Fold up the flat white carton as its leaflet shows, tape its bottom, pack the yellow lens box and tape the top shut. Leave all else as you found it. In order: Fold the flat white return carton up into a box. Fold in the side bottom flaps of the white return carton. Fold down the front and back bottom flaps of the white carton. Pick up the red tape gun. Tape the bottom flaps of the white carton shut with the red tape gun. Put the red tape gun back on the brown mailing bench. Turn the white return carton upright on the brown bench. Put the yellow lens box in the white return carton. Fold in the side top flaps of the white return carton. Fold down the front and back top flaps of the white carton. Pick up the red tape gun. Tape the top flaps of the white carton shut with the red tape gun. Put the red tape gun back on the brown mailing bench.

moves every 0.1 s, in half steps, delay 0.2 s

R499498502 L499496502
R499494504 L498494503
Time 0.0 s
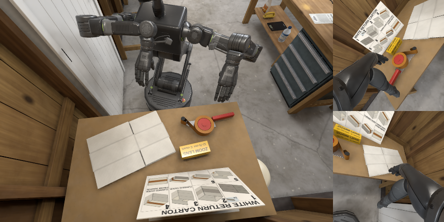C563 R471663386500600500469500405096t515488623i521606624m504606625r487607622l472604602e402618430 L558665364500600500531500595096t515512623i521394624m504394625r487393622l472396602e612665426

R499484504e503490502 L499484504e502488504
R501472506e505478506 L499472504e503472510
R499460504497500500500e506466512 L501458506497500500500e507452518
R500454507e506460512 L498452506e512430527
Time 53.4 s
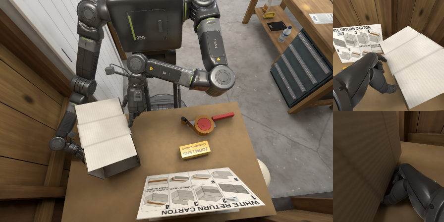C563 R406714298563571532545500411049t515503624i515590625m506544574r490540566l478539559e390658370 L451651326450586486468496595056t515497624i514395623m506456574r490460566l478461560e543622342

R492498497499500502500i500501500 L500524507467498500500i500512502
R488496493498500503500 L498522509466496502500i500513502
R482496491495500506500 L497516508468494503500i501511501
R482494491494500508500i500501501 L497510508469494504500i501507501
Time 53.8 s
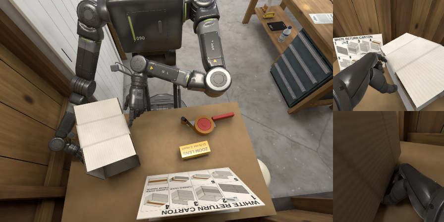C563 R405715297563571532545500411049t515503624i515590625m506544574r490540566l478539559e389657369 L451655326451580466468519593052t515497624i514404624m506456574r490460566l478461560e541624343

R480494493495500509500 L498504506480494503500e479506501
R482494491495500509500
R483496492494500511500 L502498501499498502500
R485498493494500511500 Li501499500
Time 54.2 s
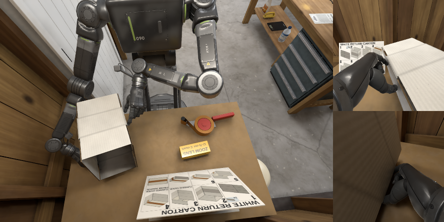C563 R401714295559575530545500411050t515503624i515592626m506544574r490540566l478539559e388654367 L450657326451572451464534587047t515497624i514412625m506456574r490460566l478461560e537626343

R488496496 Li501498500
R491496498496500505500i500499499
R496496499 Li500498500
Li500498500
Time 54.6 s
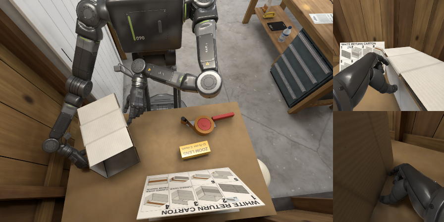C563 R398714293555579528545500411050t515503624i515591626m506544574r490540566l478539559e387654367 L450657326451572451463534586048t515497624i515412625m506456574r490460566l478461560e537626344

Li500498500
hold
hold
hold
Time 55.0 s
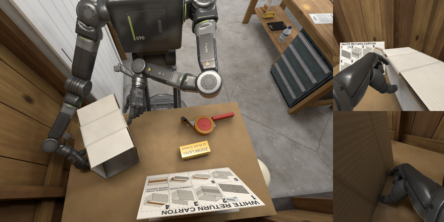C563 R397714293554580527545500411049t515503624i515590625m506544574r490540566l478539559e387654367 L450657326451572451463534586049t515497624i515409625m506456574r490460566l478461560e537626344

R508498506501500498500 L503506500512500507500
R515498509504500495500i500500501 L504514498526498515500
R522500514505500494500 L506522495534498521500
R525498517505500491500 L509524495536496522500e539520512
R525498519505500491500 L512528494536496522500e540518513
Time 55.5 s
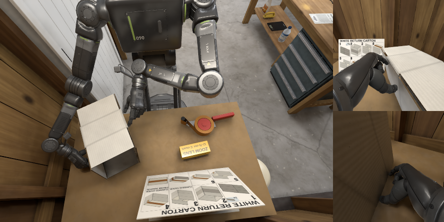C563 R399714294556578528545500411050t515503624i515591625m506544574r490540566l478539559e388655368 L450659326447574458460522589049t515497624i515409625m506456574r490460566l478461560e541629345

R524498521506500489500 L512526494536496522500e539518515
R525496519506498489500 L510526493533496523500e539520518
R523494520501498488500 L512522491533494523500
R516478515490500487500 L509518495533496520500
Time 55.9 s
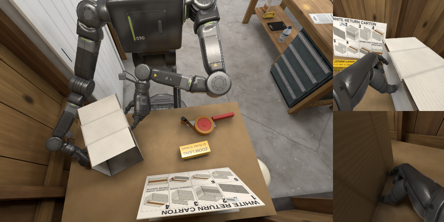C563 R403714297561573530544500410050t515503624i514591626m506544574r490540566l478539559e389658371 L451664325437573475457494590049t515497624i515409625m506456574r490460566l478461560e549633348

R504462511477500485500i501499499 L506514495531498519500t501500501
R500450510466500482500 L504514498529500518500i500501500
R497446510462500481500 L505518496528500516500
R498446509463500482500 L505520496529500515500e520504510
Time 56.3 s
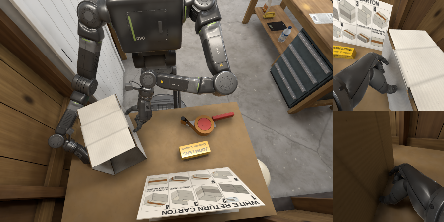C563 R406709299567570524545488411049t515503624i515590625m506544574r490540566l478539559e389662377 L452668324427568489457468585050t514498624i515409625m506456574r490460566l478461560e555636351

R500448507463500482500 L505522496529500515500t501498500e518504509
R500454507465500480500 L506522495529498515500e517506511
R498458509465500480500i501500501 L505526496529498515500e516510512
R498460509465498480500 L505524496526500515500t501495500
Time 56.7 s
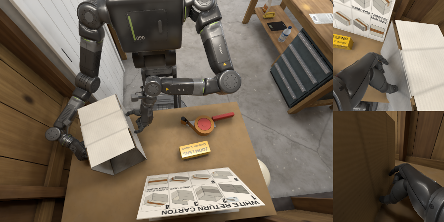C563 R405699300575565507541461418049t515503624i514590625m506544574r490540566l478539559e391665382 L452672324421561502462448576052t515500624i515410625m506456574r490460566l478461560e559638354

R500466507466498482500 L505524496523500513500t501493501
R501470506468500483500 L504520495515500509500
R504476505471500485500i502501500 L502520497511498506500t502492501
R508486509482498491500 L497512498t502492500
